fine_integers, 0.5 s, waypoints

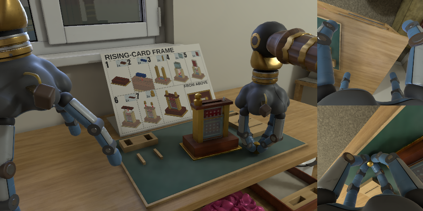R 515 -363 784, 0 0 -100, 99 -10 0, 12, tips 0 -15 178, 16 0 178, 1 16 179, -16 0 179. L 546 144 906, 1 -10 -99, -83 56 -7, 195, tips 0 110 179, 110 0 179, 0 -110 179, -110 0 179. Base. Camera 154 155 1127, 81 -47 -35, -52 -85 -5
51461,-36305,78375,23316,21053,58,1155,0,-1506,17849,1582,28,17830,64,1608,17884,-1601,28,17859,54645,14376,90626,14567,-27418,1466,19540,0,10977,17882,10982,0,17880,-1,-10982,17879,-10979,2,17881,0,0,0

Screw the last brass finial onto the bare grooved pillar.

51575,-36300,79034,23316,21056,61,0,100,-506,17249,696,99,17365,45,395,17204,-521,5,17273,54635,14351,90634,14569,-27422,1459,19540,0,10977,17882,10982,0,17880,-1,-10982,17879,-10979,2,17881,-1,5,-1
